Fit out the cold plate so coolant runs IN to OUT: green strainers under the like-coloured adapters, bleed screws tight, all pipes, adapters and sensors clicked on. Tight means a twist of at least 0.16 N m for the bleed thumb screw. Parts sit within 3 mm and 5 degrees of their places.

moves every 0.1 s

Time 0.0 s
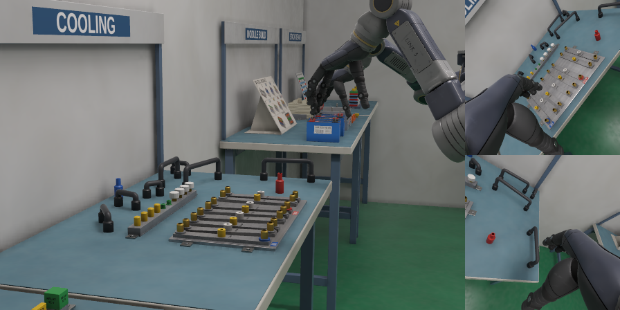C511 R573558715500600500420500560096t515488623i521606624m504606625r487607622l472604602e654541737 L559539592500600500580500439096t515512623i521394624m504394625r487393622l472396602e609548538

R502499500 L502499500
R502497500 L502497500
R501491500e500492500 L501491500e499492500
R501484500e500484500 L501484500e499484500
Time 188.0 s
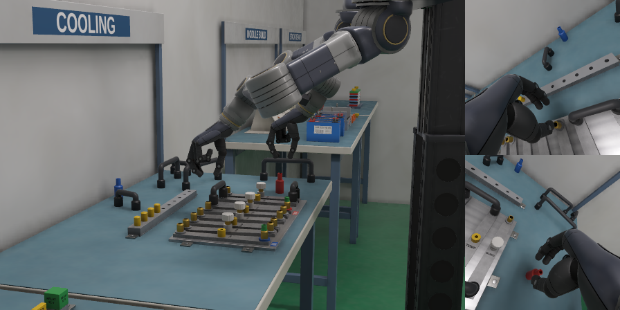C511 R535586694500600500408500538026t515527624i524567626m506568625r490540566l479540559e542528758 L484590644500600500600500495026t515474624i524433626m507433625r491460565l478462559e523531565

B514485570
B513486566
B511488558
B509490547
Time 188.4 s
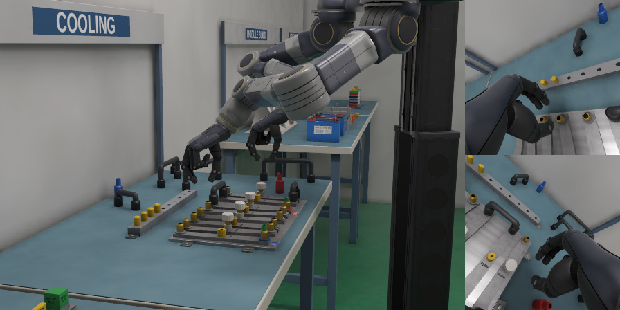C511 R522586685500600500402500519026t515527624i524567626m506568625r490540566l479540559e516528750 L482590626500600500599500515026t515474624i524433626m507432626r491460565l478462559e536531557

B507493534
B504495520
hold
hold
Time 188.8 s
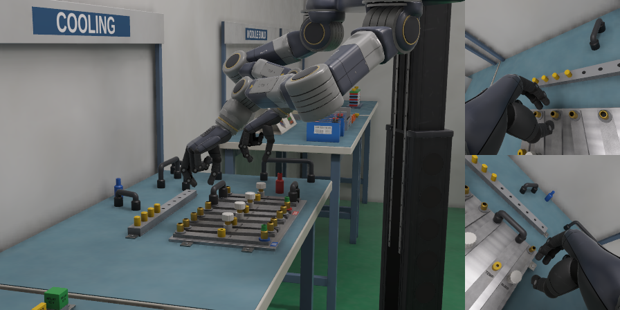C511 R517586682500600500401500512026t515527624i524567626m506568625r490540566l479540559e507528746 L482590620500600500598500522026t515474624i524433626m507433626r491460565l478462559e541531554

hold
hold
hold
hold
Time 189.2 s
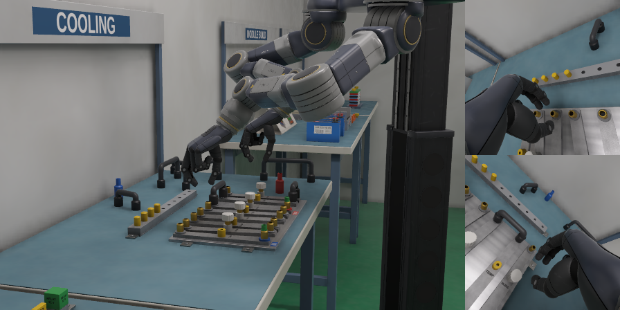C511 R518586682500600500401500512026t515527624i524567626m506568625r490540566l479540559e508528746 L482590620500600500598500522026t515474624i524433626m507433626r491460565l478462559e541531554

hold
hold
hold
R492496504 L497493493
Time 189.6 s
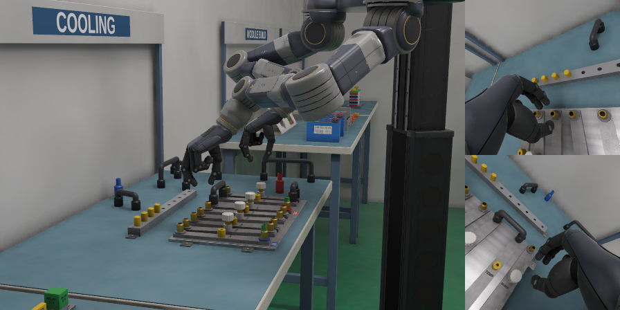C511 R518586682500600500401500512026t515527624i524567626m506568625r490540566l479540559e508528746 L482589620500600500598500522026t515474624i524433626m507433625r491460565l478462559e541531555

R480492508500501500500 L492485485
R467489513500502500500 L486477476
R458486518500502500500e516457534 L481473469
R455484521e521456532 L478472463
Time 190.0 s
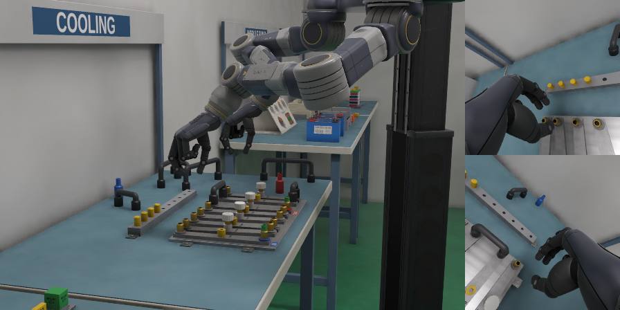C511 R501581689500600500401500514026t515527624i524567626m506568625r490540566l479540559e512514757 L474579608500600499598500522026t515474624i524433626m507432625r491460565l478462559e543526549

R455484521500501500500e522462527 L478474461
R455485523e522465521 L477477460e505490493
R455486525500499501500e522468517 L476480459e508484489
R456487527500497501500e522472515 L476485459e506483491
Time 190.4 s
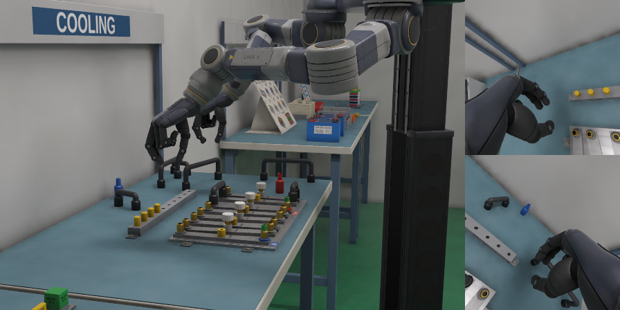C511 R481575699500600501401500514026t515527624i524567626m506568625r490540566l479540559e522498767 L463570591500600499598500522026t515474624i524433626m507432626r491460565l478462559e547518543

R458489530500495500500e521475512 L477489460e504489494
R461493534499492500500e521478510 L482496468e502498497
R464496537499490501500e520479508 L488500478e501500499
R469500541500487501500 L495502490e499501501
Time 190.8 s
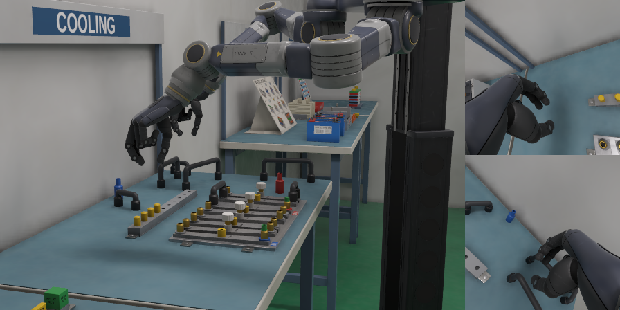C511 R464573714501600500400501501026t515527624i524567626m506568625r490540566l479540559e532487772 L456569578500600500598500522026t515474624i524433626m507432626r491460565l478462559e549516542

R474503543500484500500 L499501497e500500500
R482504538500484500500e512489503
R489505530500486501500e509499504 L501499500
R493507526500487501500e505502503
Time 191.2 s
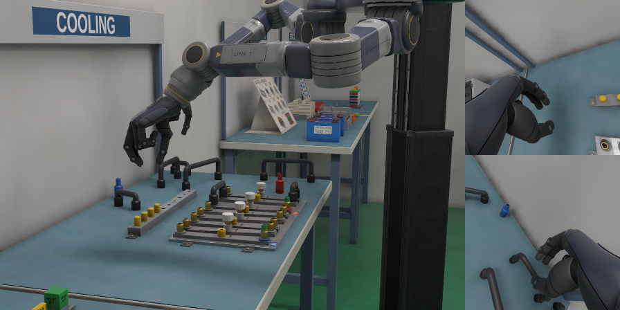C511 R456575730501600500402501479026t515527624i524567626m506568625r490540566l479540559e537482773 L456569578500600500598500522026t515474624i524433626m507432626r491460565l478462559e549515541

R494507526500487501500e510517508
R496508525500487500500e517539514
R498509526500486500500e521552514
R499512530500484500500e521558509
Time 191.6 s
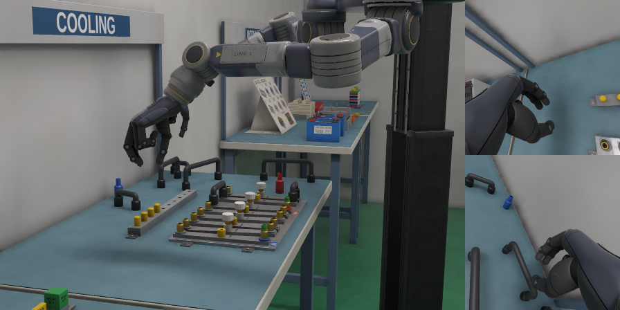C511 R454578741500600500407500463026t515527624i524567626m506568625r490540566l479540559e544495778 L456569578500600500598500522026t515474624i524433626m507432626r491460565l478462559e549515541

R500514533500482500500e511552502
R501516533501480500500e503540497
R502517532501480501500e496532494
R502518531500481501500e489526492
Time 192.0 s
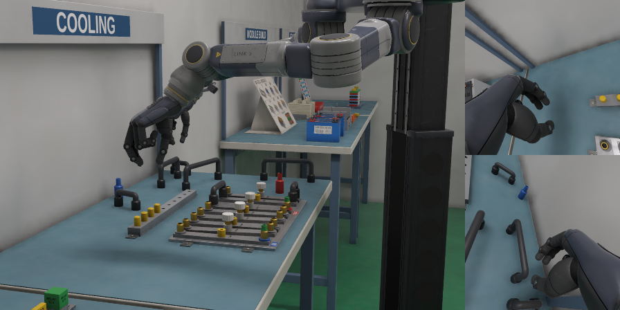C511 R454587757500600499423500436026t515527624i524567626m506568625r490540566l479540559e547515777 L456569578500600499598500522026t515474624i524433626m507432626r491460565l478462559e549515542

R503520532501481500500e481520490
R504523531501481500500e475517487
R503524527501482500500
R503521520501486500500
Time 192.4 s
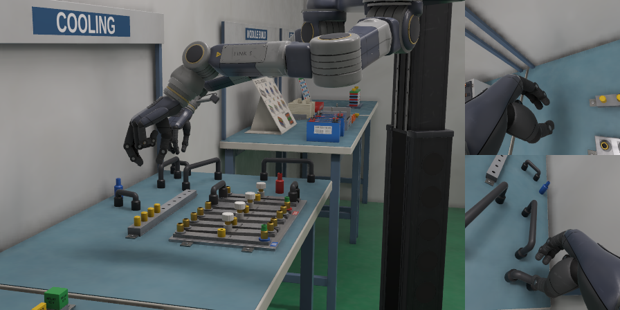C511 R455597770500600500443500418026t515527624i524567626m506568625r490540566l479540559e537523772 L456569578500600499598500522026t515474624i524433626m507432626r491460565l478462559e549515542

R503515512501491501500
R502508506
R502501502500499500500
hold
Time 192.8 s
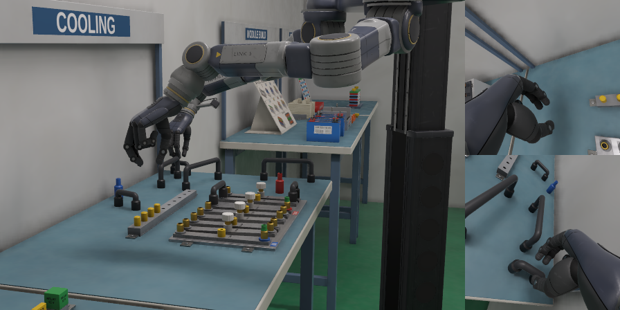C511 R455600772500600499448499414026t515527624i524567626m506568625r490540566l479540559e532525768 L456569578500600499598500522026t515474624i524433626m507432626r491460565l478462559e549515541

hold
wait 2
R501499499
R501498498
hold
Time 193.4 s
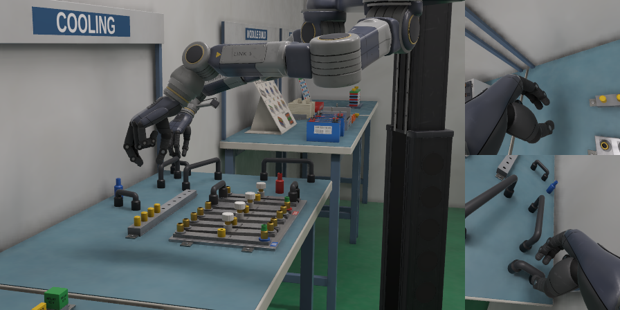C511 R455600772500600500448500414026t515527624i524567626m506568625r490540566l479540559e532525768 L456569578500600499598500522026t515474624i524433626m507432626r491460565l478462559e549515542

hold
R501500500
R501506500
R500512499501499500500
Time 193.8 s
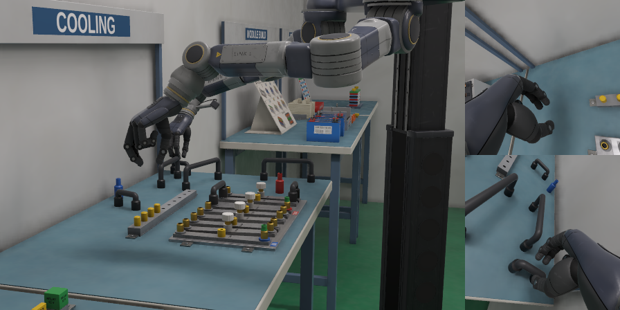C511 R455602772500600500448500414026t515527624i524567626m506568625r490540566l479540559e532526768 L456569578500600499598500522026t515474624i524433626m507432626r491460565l478462559e549515542

R500515498
R501513498
R502507499
hold
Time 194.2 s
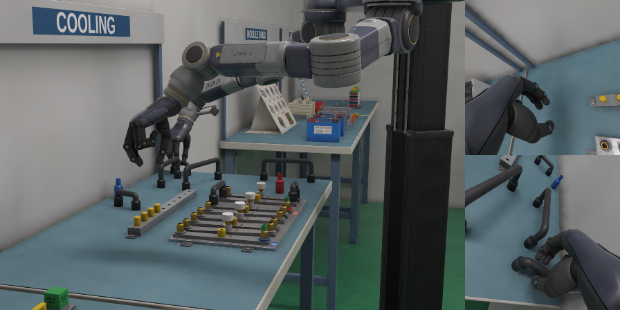C511 R455607772500600500449500414026t515527624i524567626m506568625r490540566l479540559e529528765 L456569578500600499598500522026t515474624i524433626m507432626r491460565l478462559e549515542

hold
Rt500504500i500494500m500496500
Rt500505500m500495500
Ri500493499m500495500
Rt500504500i500493499m500495500
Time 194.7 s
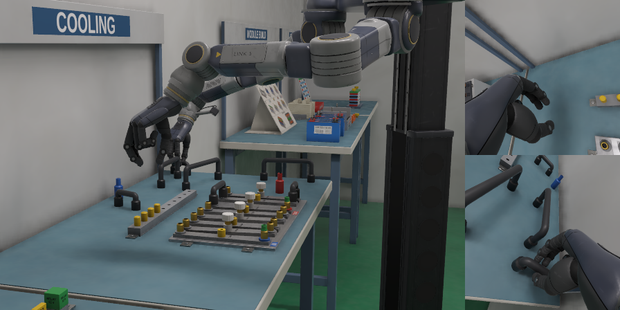C511 R455607772500600501449500414015t515531624i524561625m506562625r490540566l479540559e529528765 L456569578500600499598500522026t515474624i524433626m507432626r491460565l478462559e549515541

Rt500504500i500494500m500495500
Rt500499500i499500500m500495500
Rt501503499i499499499m500499499
Rt501508498i499497499m500498499r500500498l500500499
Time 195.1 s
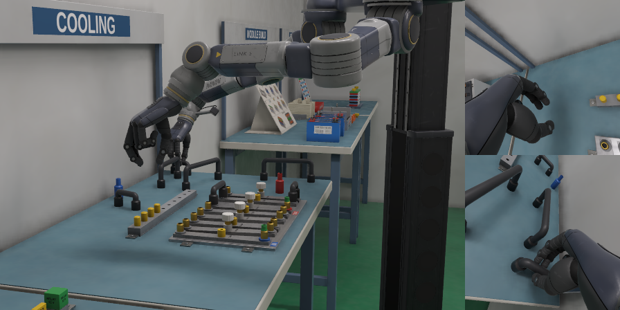C511 R455607772500600501449501414013t515531625i523559625m506560625r490540566l479540559e529528765 L456569578500600499598500522026t515474624i524433626m507432626r491460565l478462559e549515541

R501498500t501510498i500496499m500499499r500500497l500500497
R501490499m500498499
R502479499i499495498m500497498r500500497l501500498
R505466500t500507498m500496498r500500497l501501498e515482515
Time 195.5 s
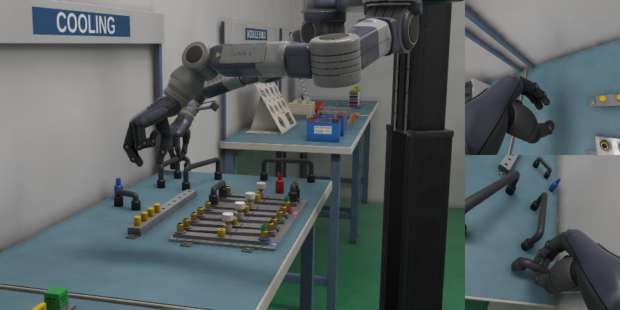C511 R455601772500600501449501414012t515532625i524559625m506560625r490540562l479540556e531526767 L456569578500600499598500522026t515474624i524433626m507432626r491460565l478462559e549515541

R509456501l500501498e519477518
R515455502r500500497l500500498e523477517
R519459503t501508498r500501498l500500498e524479515
R520472504
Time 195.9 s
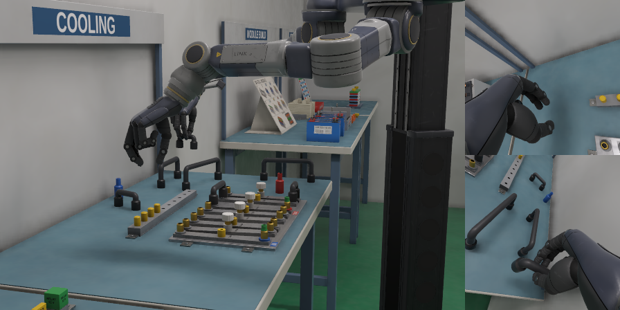C511 R461583773500600501449501414012t514532625i524558625m507560625r490540559l479540553e542516775 L456569578500600500598500522026t515474624i524433626m507432626r491460565l478462559e549515541

R517485503499500500500
R510493501r500501499l500501499
hold
hold
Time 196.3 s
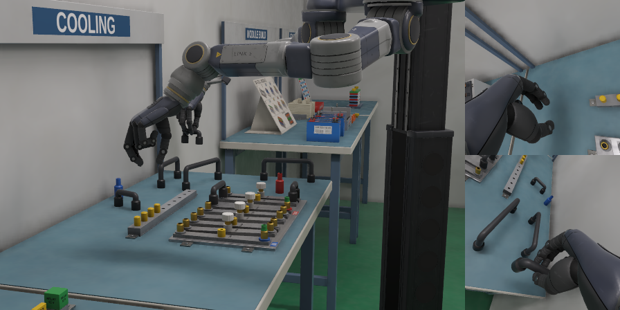C511 R465581774500600500449500414012t514532625i524558625m507560625r490541558l478541552e547515777 L456569578500600499598500522026t515474624i524433626m507432626r491460565l478462559e549515542

Rr499501499
B500501500
B499509501
B498524503
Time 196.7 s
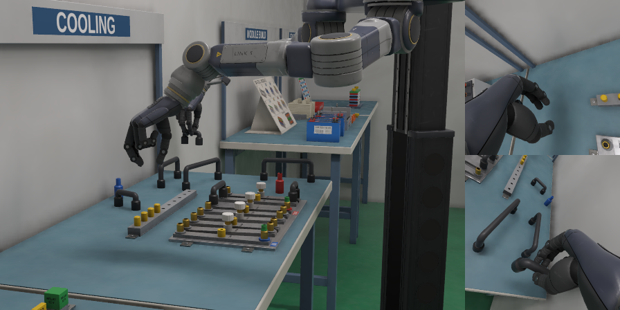C511 R465581773500600500449500414012t514532625i524558625m507560625r490542557l478541552e547515776 L456569578500600499598500522026t515474624i524433626m507432626r491460565l478462559e549515540

B497539504
B496549505
B496552506
B496548506
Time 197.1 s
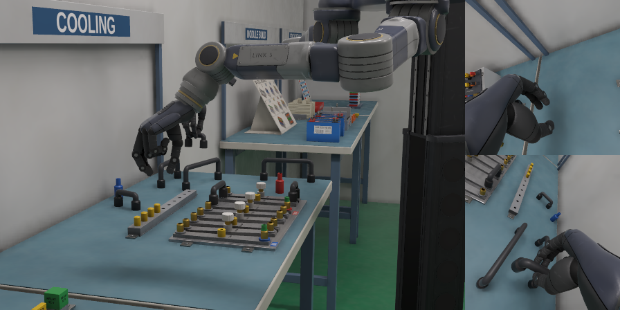C511 R470580747500600501451500413012t514532625i524558625m507560625r490542557l478541552e552515756 L465569551500600500597500524026t515474624i524433626m507432626r491460565l478462559e558516520

B497536504
B498520502
hold
hold
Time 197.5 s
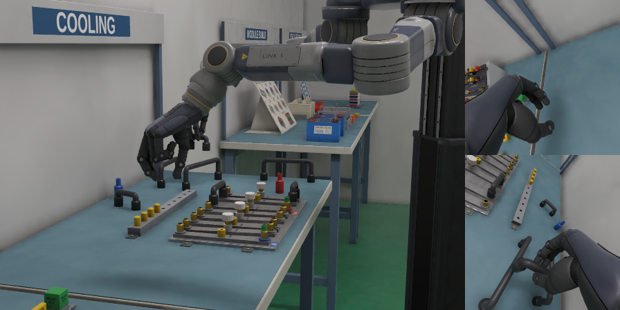C511 R472580740500600500451500413012t514532625i524558625m507560625r490542557l478541552e554515745 L468569545500600500597500524026t515474624i524433626m507432626r491460565l478462559e561515510

hold
hold
hold
hold
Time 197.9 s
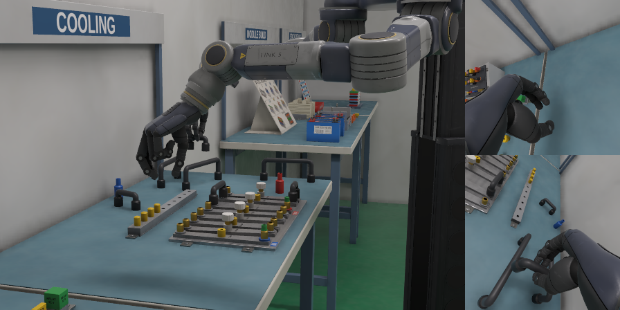C511 R472580741500600500451500413012t514532625i524558625m507560625r490542557l478541552e554515746 L468569545500600499597500524026t515474624i524433626m507432626r491460565l478462559e562515511

hold
hold
hold
hold
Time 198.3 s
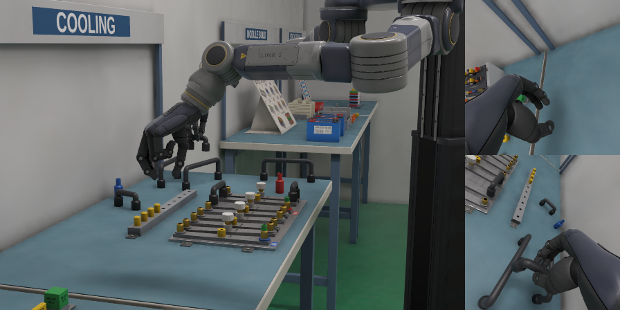C511 R472581741500600500451500413012t514532625i524558625m507560625r490542557l478541552e554515746 L468569545500600499597500524026t515474624i524433626m507432626r491460565l478462559e562515511

R502499489500503500500
R502498477500506500500
R503499464500510500500i500497499m499497499
R503500454500513500500e517497504
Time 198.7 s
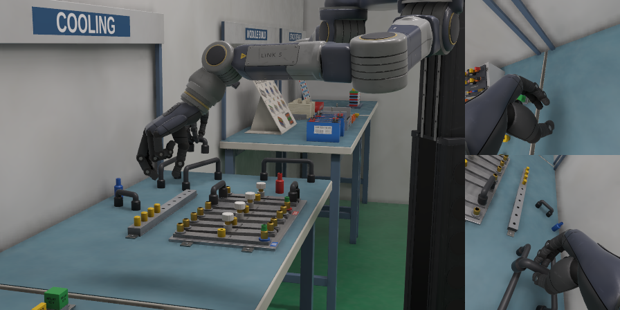C511 R472581732500600500443500418012t514532625i524559625m506560625r490542557l478541552e559516747 L468569545500600499597500524026t515474624i524433626m507432626r491460565l478462559e562515511

R503500449500514500500e513491504
R502500448500515501500e505489503
R502501448500515501500e498485502
R502501448500515500500e489478501
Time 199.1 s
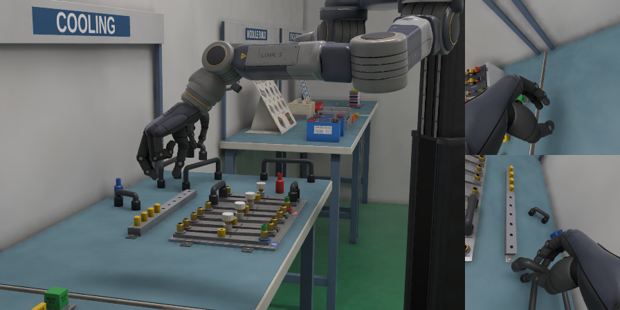C511 R472582707500600501425501434012t514532624i524559625m506560625r490542557l478541552e562510749 L468569545500600499597500524026t515474624i524433626m507432626r491460565l478462559e562515511

R502501451500514500500e479475498
R502502455499513500500e472472495
R502502457499513500500e473485494
R503502457499513500500e477507493 Le499501501
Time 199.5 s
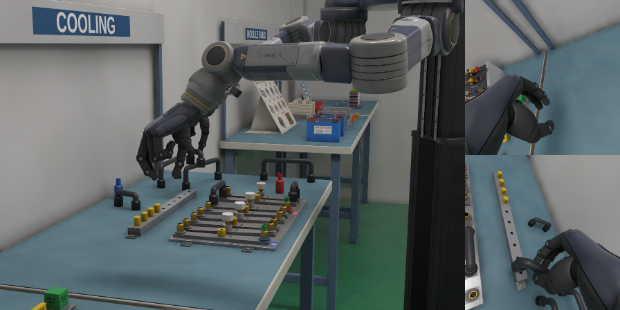C511 R473583690501600501415501448012t514532624i524559625m506560625r490542557l478541552e552500747 L468569545500600499597500524026t515474624i524433626m507432626r491460565l478462559e562516511

R502502455499513501500e477524490
R502503453500514501500
R501504451500515501500
R500504450500516501500
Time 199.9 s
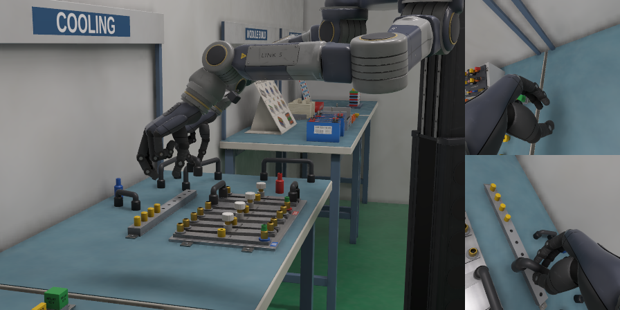C511 R474584669500600500406500466012t514532624i524559625m506560625r490542557l478541552e542514742 L468569545500600499597500524026t515474624i524433626m507432626r491460565l478462559e562516511

R501505449500515500500e462537466
R502506449500515500500e459530459
R502506449500515501500e460526454
R503507449500515501500e463524448
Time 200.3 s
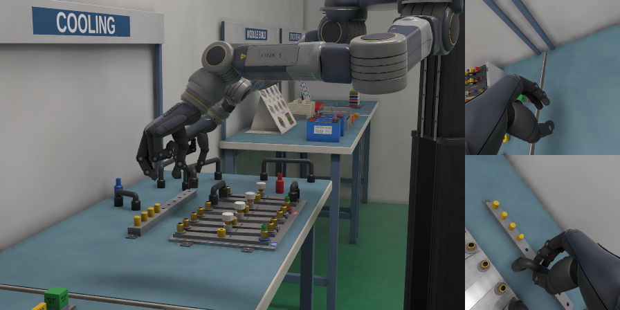C511 R474588643500600500400500491012t514532624i524559625m506560625r490542557l478541552e525529725 L468569545500600499597500524026t515474624i524433626m507432626r491460565l478462559e562516511

R503507450500515500500e468522444
R503508450500515500500e472518440
R502510450500515500500e477514438
R502511451500514500500e483511438
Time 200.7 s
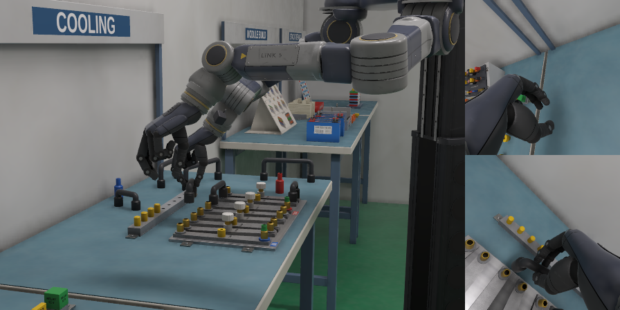C511 R474592621500600500401500514012t514532624i524559625m506560625r490542557l478541552e513537699 L468569545500600499597500524026t515474624i524433626m507432626r491460565l478462559e562516511

R503511455500512500500e489508443
R503509466500510501500e494504456
R502506479500506501500
R501502491
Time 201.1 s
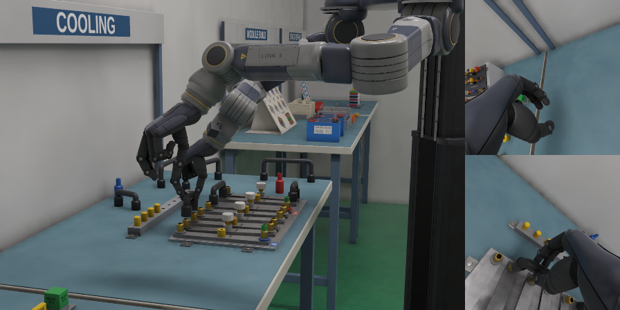C511 R475596608500600501404500526012t514532624i524559625m506560625r490542557l478541552e510539680 L468569545500600500597500524026t515474624i524433626m507432626r491460565l478462559e562516511

R501500498499501500500
hold
hold
R501499501
hold
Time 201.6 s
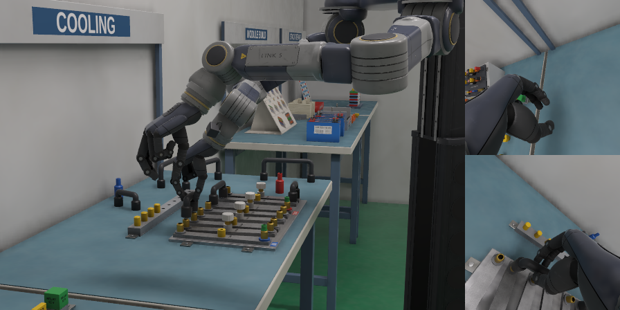C511 R475596608500600500404500527012t514532624i524559625m506560625r490542557l478541552e510540679 L468569545500600500597500524026t515474624i524433626m507432626r491460565l478462559e562516511

R501499502
R500499502
hold
hold
R501500501500501500500
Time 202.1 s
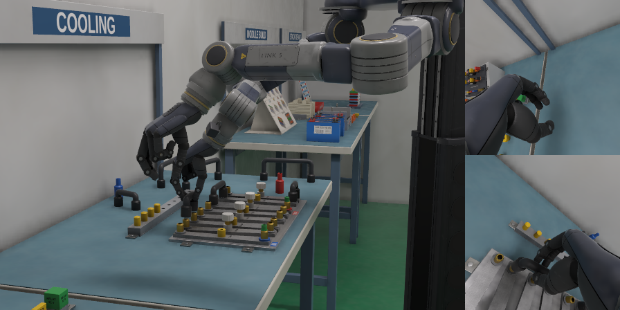C511 R475596608500600500404500527012t514532624i524559625m506560625r490542557l478541552e510540679 L468569545500600500597500524026t515474624i524433626m507432626r491460565l478462559e562516511

R501501501501502500500
R501501501501503500500
hold
R502501500500501500500
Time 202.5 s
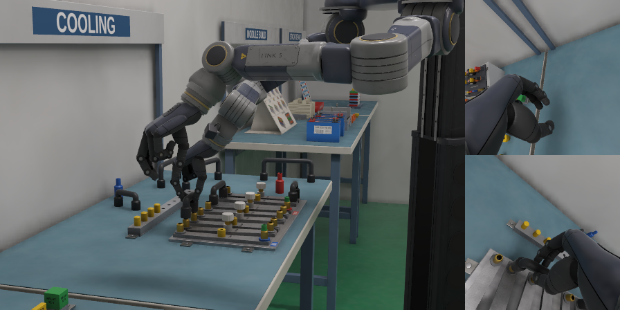C511 R475596608500600501405500530012t514532624i524559625m506560625r490542557l478541552e510540678 L468569545500600500597500524026t515474624i524433626m507432626r491460565l478462559e562516511

R501503501
R501506501
R501509501
R501510501
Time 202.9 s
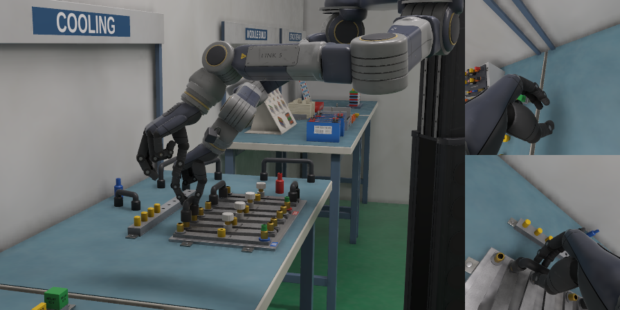C511 R475599608500600501405500531012t514532624i524559625m506560625r490542557l478541552e511541677 L468569545500600500597500524026t515474624i524433626m507432626r491460565l478462559e562516511

R501508501
R501504501
R501501501
hold
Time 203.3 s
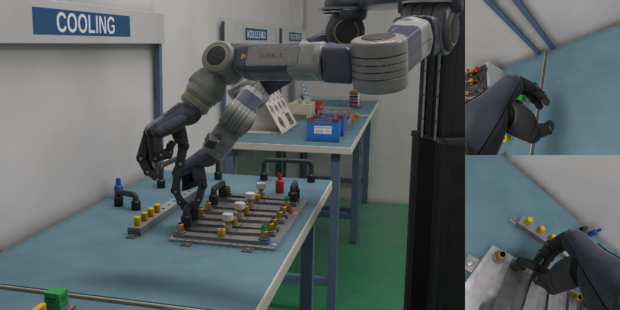C511 R475601608500600501405500531012t514532624i524559625m506560625r490542557l478541552e511542677 L468569545500600500597500524026t515474624i524433626m507432626r491460565l478462559e562516511

hold
Rt500504499i499498500m500499500
Rt500499500i500499500m500499500
Rt500498500i500501500m500501500
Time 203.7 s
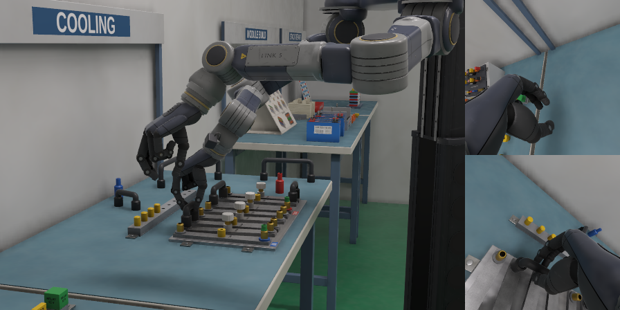C511 R475601608500600501405500531014t514531625i524559626m506561626r490542557l478541552e511542677 L468569545500600500597500524026t515474624i524433626m507432626r491460565l478462559e562516511

R501500500t500497500i500503500m500503500
R500502495500498500500t500497500i500504500m500504500
R500505489499496501500t500493500i500509500m500508500r500500502l500500502
R500510485499497501500t501491500i500511500m500510500l500499504
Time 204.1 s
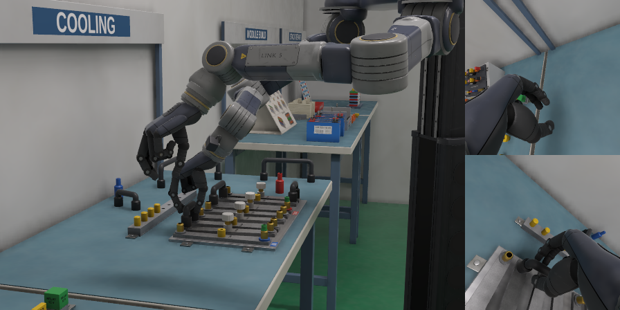C511 R474603605500600500404499527026t514526625i524566626m506567625r490542559l478541553e511542676 L468569545500600500597500524026t515474624i524433626m507432626r491460565l478462559e562516511

R501515485r501497504
R501516490r501497504l501498504e502501487
R501516497r500498504
R501514501l501499503
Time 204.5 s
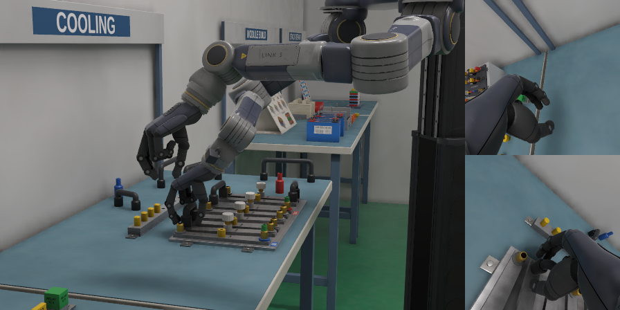C511 R474608601499600501404498527037t515520625i524573626m506573626r490539561l479539558e512543670 L468569545500600500597500524026t515474624i524433626m507432626r491460565l478462559e562515511

R503517501
R504518501r500501504
R505516501r500500507
R505508500r500500508
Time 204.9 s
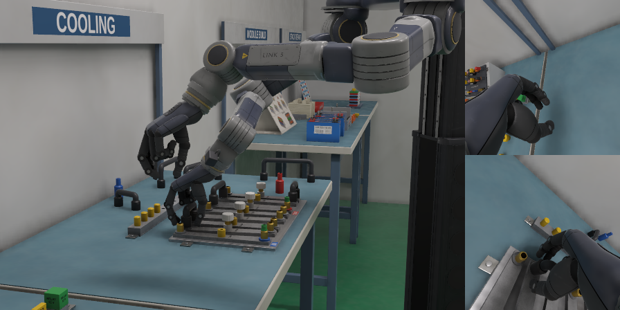C511 R473609601498600502404498527038t515520625i524573626m506573626r490540559l479539559e512543669 L468569545500600500597500524026t515474624i524433626m507432626r491460565l478462559e562516511

R505500502r500500509
R504491509r500500508
R503483517r500501508e496496521
R503481518r500501502
